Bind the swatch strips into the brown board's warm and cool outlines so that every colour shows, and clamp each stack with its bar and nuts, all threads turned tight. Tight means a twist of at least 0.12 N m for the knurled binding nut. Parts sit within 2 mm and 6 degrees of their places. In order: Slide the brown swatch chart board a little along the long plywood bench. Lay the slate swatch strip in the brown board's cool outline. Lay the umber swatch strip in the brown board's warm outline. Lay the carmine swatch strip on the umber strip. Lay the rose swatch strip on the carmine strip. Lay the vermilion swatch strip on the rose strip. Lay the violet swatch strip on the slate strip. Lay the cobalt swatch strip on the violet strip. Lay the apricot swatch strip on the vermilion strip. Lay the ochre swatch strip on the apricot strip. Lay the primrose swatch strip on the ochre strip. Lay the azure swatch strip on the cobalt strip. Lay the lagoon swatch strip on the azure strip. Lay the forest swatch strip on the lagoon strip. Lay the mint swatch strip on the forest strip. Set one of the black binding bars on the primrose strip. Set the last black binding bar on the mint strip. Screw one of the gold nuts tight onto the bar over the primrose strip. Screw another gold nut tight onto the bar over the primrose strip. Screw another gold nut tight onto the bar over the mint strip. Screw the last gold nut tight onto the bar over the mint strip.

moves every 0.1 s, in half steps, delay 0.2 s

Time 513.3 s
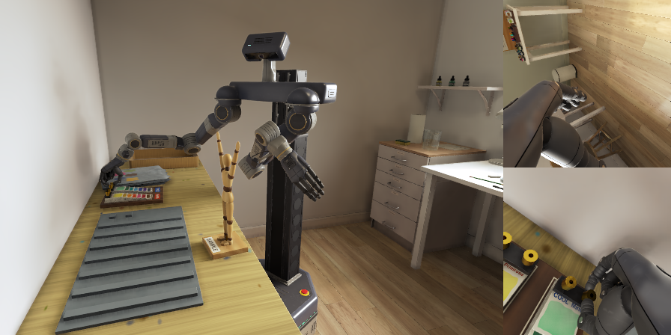C516 R331622586501600500404500471003t514534607i518559608m506545562r490543556l478542551e416580642 L549588497569565531485471594096t515512623i521394624m504394625r487393622l472396602e499589565

hold
hold
hold
hold
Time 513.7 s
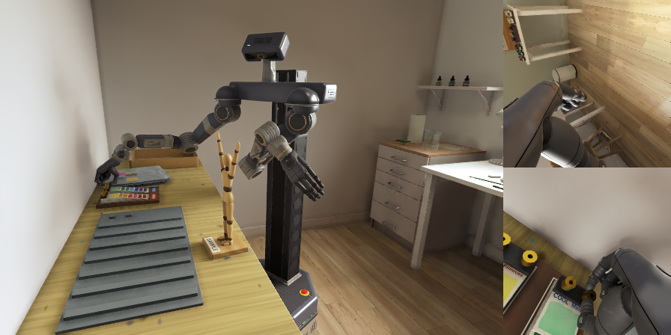C516 R329622585500600500404500471003t515534607i518559608m506545562r490543556l478542551e415579641 L549588497569565531485471594096t515512623i521394624m504394625r487393622l472396602e499589565

hold
Rt508518490i503485491
Rt503506498i501495498
Rt500499500i500501500
Rt500497500i500502500
Rt500496501i500504500
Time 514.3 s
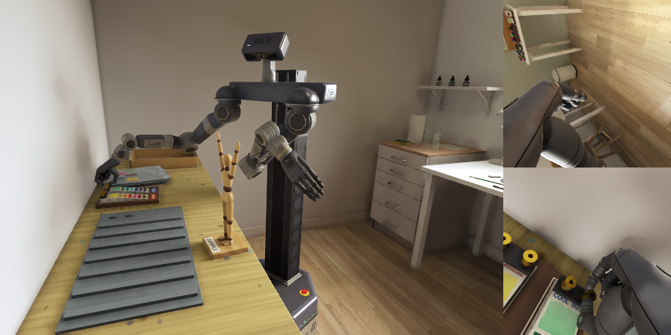C516 R329622585500600500404500472004t515533607i519559609m506545562r490543556l478542551e415579641 L549588497569565531485471594096t515512623i521394624m504394625r487393622l472396602e499589565

Rt500497500
Ri499503500m500500501r500500501
Rt501500499m500499505r500498503l500500503
R502496501t502497499i499505499m500499506r500498506l501498505
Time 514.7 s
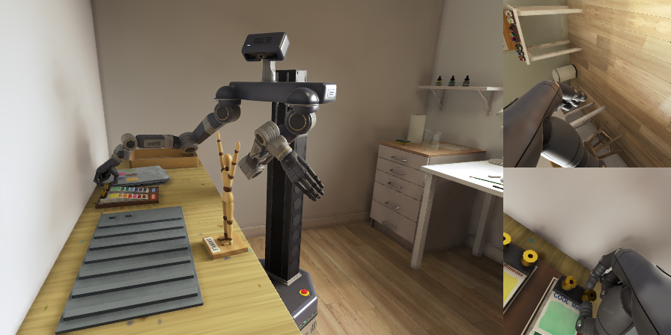C516 R329622585500600500404500472009t515530607i519563609m506545562r490543556l478542551e415579641 L549588496569565531485471594096t515512623i521394624m504394625r487393622l472396602e499589565

R502484501t501490500i499511499m500500506r500499504l500499503
R503466500m500500506l501497504
R506442502t500493500i499507500m500500505r500500502
R514426508m500499504l500499504
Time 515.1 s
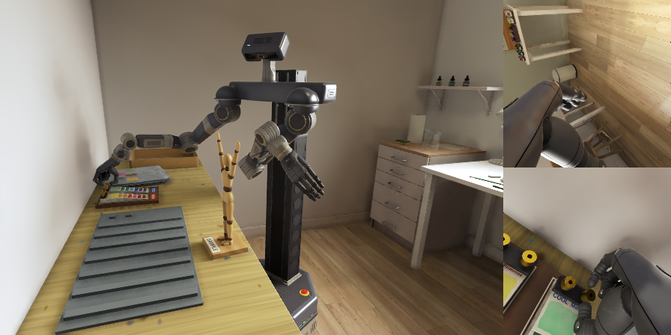C516 R329619585500600500404500472022t516522607i517572608m506545570r490541561l478540555e414578641 L549588497569565531485471594096t515512623i521394624m504394625r487393622l472396602e499589565

R535426520r500500502l500500502e504482530
R557430531r500500502e517488542
R569438537m500500501r500500502l500500501e528498544
R571442538r500500502e530502541
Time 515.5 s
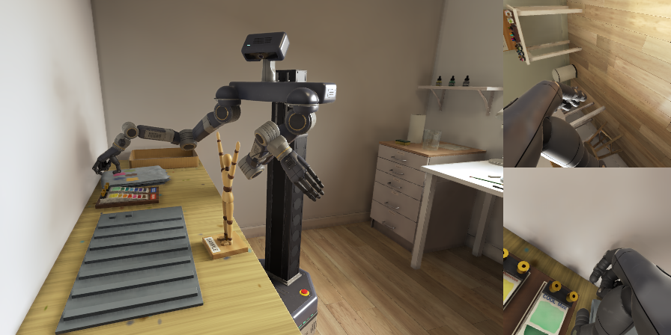C516 R334605588500600500404500472025t516519606i516575608m506544574r490541563l478539559e416575648 L549588496569565531485471594096t515512623i521394624m504394625r487393622l472396602e499589565

R567448537r500500502e528500537
R560456533e524498532
R544468524
R528478515
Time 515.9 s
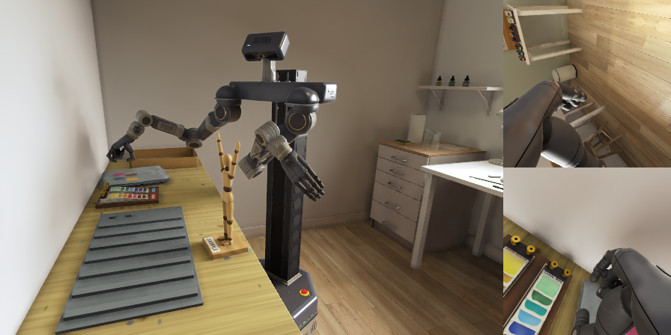C516 R348593596500600500404500472025t516519606i516575608m506544574r490540566l478539560e422575656 L549588497569565531485471594096t515512623i521394624m504394625r487393622l472396602e499589565

R515488506
R506496502
hold
hold
